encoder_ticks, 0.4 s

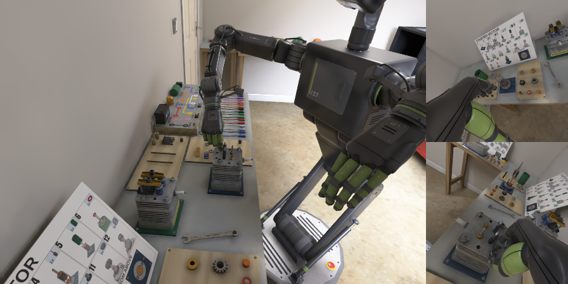R joints 103 51 -121 111 109 -31 -12, 427 -123 132, -15 10 -98, 51 86 1, 4, tips 15 33 124, 16 60 126, 6 44 74, -10 40 66, -22 39 59. L joints 55 71 -16 123 76 -102 37, 405 344 339, 0 0 -100, -100 0 0, 96, tips 15 12 123, 21 -106 124, 4 -106 125, -13 -107 122, -28 -104 102. Torso joints 444. Base. Camera 780 530 652, -36 -74 -56, -90 43 2
3219,2634,674,3307,3286,1690,1914,4,15,33,124,16,60,126,6,44,74,-10,40,66,-22,39,59,2669,2853,1868,3449,2912,887,2473,96,15,12,123,21,-106,124,4,-106,125,-13,-107,122,-28,-104,102,444,0,0,2048

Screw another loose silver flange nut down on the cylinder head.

3266,2646,615,3411,2870,1724,2499,0,16,47,119,18,46,121,6,44,69,-10,40,60,-21,40,56,2672,2852,1867,3449,2912,884,2473,96,15,12,123,21,-106,124,4,-106,125,-13,-107,122,-28,-104,102,443,0,0,2048
